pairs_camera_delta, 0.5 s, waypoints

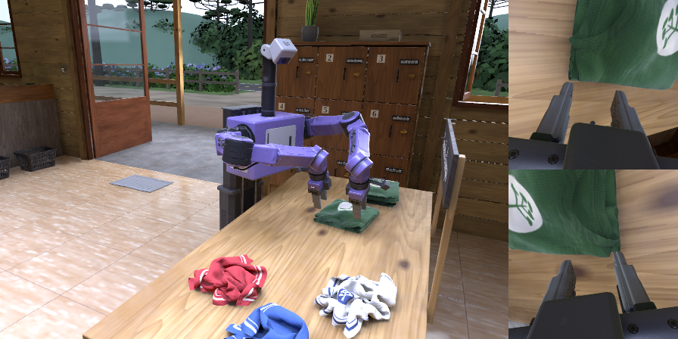R 263 126 1416, 18 81 56, -52 56 -65, 46. L 394 155 1329, 18 81 56, 51 -56 65, 47. Base. Camera 1414, 2 -96 -29

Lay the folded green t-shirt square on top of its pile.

R: position x=+0 y=-26 z=-8 rotation rx=-10.9 ry=-2.3 rz=+6.7 grip=+4 | L: position x=+0 y=-26 z=-8 rotation rx=-10.8 ry=-2.3 rz=+6.9 grip=+3 | base forward=+0 left=+0 turn_left=+0.0
